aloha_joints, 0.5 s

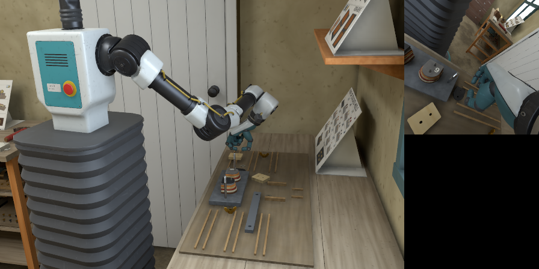R joints 22 38 76 73 -108 -95, 404 -398 899, -1 1 -100, -11 99 1, 7, tips 17 30 105, 18 61 106, 6 44 73, -10 41 65, -21 39 59. Torso joints 440. Base. Camera -1020 -838 1486, 87 37 -32, 37 -93 -4
[0.384, 0.664, 1.323, 1.281, -1.881, -1.663, 0.08, 0.017, 0.030, 0.105, 0.018, 0.061, 0.106, 0.006, 0.044, 0.073, -0.010, 0.041, 0.065, -0.021, 0.039, 0.059, 0.440, 0.000, 0.000, 0.000]

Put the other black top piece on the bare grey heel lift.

[0.439, 0.583, 1.123, 1.151, -1.807, -1.801, 0.07, 0.017, 0.031, 0.107, 0.018, 0.063, 0.108, 0.006, 0.043, 0.075, -0.010, 0.040, 0.065, -0.021, 0.039, 0.059, 0.440, 0.000, 0.000, 0.000]
